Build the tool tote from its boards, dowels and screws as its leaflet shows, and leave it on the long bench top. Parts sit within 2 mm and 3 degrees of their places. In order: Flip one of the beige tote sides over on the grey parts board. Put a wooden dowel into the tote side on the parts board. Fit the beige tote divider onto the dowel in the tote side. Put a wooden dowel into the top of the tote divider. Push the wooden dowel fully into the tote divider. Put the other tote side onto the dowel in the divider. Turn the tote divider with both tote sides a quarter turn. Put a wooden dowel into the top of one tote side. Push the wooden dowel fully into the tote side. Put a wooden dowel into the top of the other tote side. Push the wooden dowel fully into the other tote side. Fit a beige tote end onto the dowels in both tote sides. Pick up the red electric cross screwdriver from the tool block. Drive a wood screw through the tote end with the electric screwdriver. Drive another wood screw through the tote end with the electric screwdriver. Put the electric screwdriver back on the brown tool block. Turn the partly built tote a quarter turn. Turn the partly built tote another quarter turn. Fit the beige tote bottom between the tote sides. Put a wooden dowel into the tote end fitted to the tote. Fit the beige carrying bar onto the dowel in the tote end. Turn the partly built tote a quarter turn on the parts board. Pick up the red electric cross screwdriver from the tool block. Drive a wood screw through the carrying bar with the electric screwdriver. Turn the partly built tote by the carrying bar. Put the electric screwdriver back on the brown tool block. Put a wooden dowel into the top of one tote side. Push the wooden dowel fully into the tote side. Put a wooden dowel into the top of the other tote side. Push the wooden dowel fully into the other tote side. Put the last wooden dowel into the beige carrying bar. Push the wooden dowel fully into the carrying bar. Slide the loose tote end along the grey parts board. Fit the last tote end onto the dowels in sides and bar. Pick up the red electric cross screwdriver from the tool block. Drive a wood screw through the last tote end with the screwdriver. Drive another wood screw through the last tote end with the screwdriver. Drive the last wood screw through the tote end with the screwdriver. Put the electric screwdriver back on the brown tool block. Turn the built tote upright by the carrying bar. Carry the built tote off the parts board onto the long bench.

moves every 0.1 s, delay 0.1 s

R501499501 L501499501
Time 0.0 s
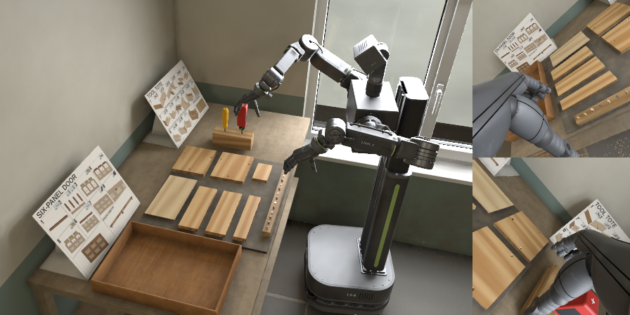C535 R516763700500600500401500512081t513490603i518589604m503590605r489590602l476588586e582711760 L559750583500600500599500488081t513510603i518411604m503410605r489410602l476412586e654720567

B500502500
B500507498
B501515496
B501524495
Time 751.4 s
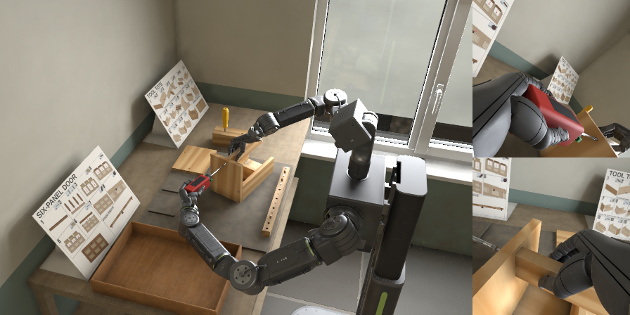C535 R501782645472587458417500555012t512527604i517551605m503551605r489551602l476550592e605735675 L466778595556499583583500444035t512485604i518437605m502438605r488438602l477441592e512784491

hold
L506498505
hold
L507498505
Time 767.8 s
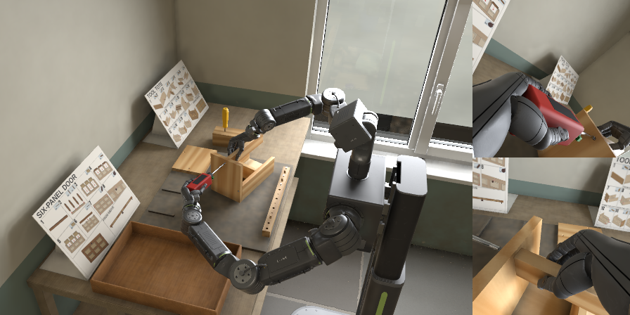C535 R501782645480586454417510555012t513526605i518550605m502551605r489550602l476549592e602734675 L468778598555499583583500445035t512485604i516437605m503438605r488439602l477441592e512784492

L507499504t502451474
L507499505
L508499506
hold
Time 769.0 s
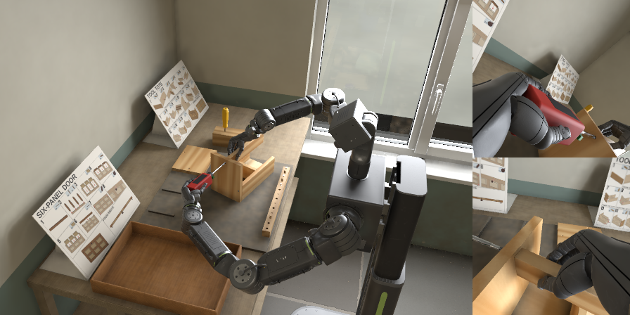C535 R501782646480587454417510555012t512526605i518550605m502551605r489550602l476549592e602734675 L469779598555500583583500445035t515485604i516436605m502438605r489440602l477441592e512784492

hold
hold
hold
hold
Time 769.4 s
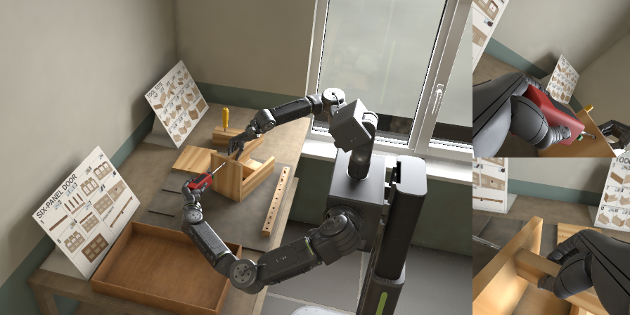C535 R501782646480587454417510555012t512526605i518550605m502551605r489550602l476549592e602734675 L469778599555500583583500445035t516485604i516436605m502438605r489440602l477441592e512784492

hold
hold
Lt504451473i501528491r501507498
hold
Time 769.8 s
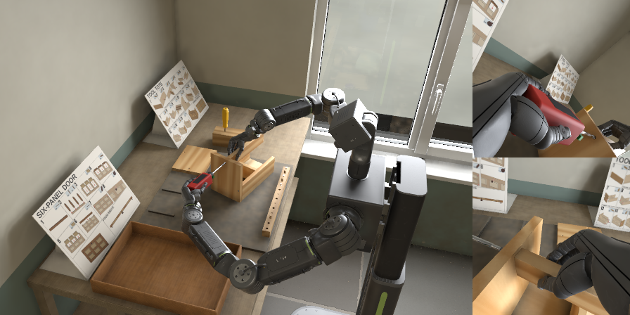C535 R501782646480587454417510555012t512526605i518550605m502551605r489550602l476549592e602734675 L469778599555500583583499445035t516485604i516436605m502438605r489440602l477441592e512784492

hold
hold
hold
hold
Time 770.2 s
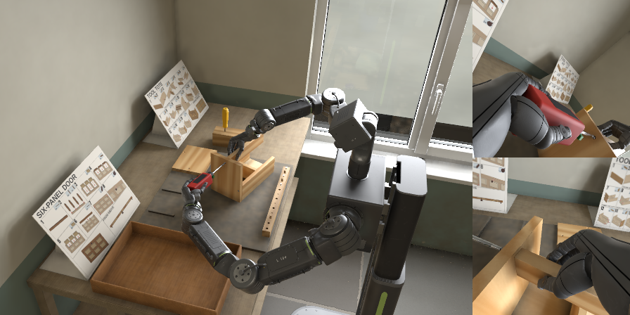C535 R501782646480587454417510555012t512526605i518550605m502551605r489550602l476549592e602734675 L469778599555500583583500445035t516485604i515436605m502439605r489441601l477441592e512784492

hold
hold
Rt510544472m502489496r500495499l502495498
hold
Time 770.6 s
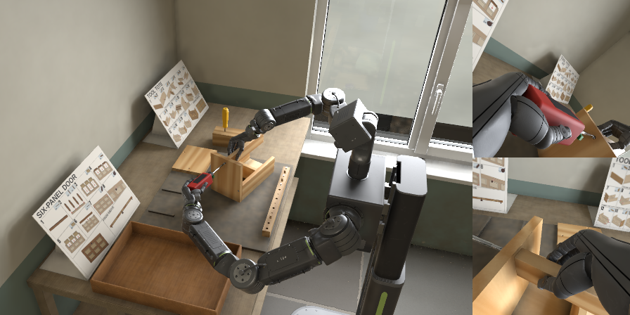C535 R501782646480587454417510555012t512526605i518550605m502551605r489550602l476549592e602734675 L469778599555500583583499445035t516485604i515436605m502439605r489441601l477441592e512784492

hold
hold
Rm501490496r501494498
hold
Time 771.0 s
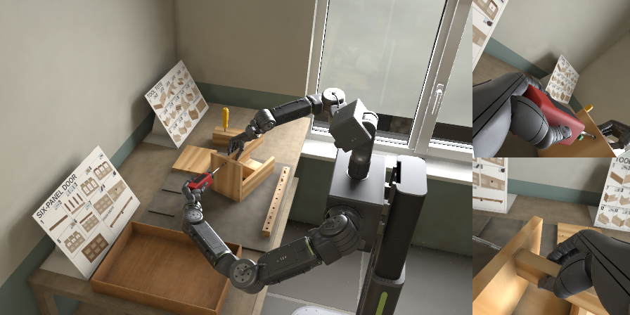C535 R501782646480587454417510555012t512526605i518550605m503551605r489551602l476549592e602734675 L469778599555500583583499445035t517485604i515436605m502439605r489441601l477441592e512784492

Rt510543473
hold
hold
hold
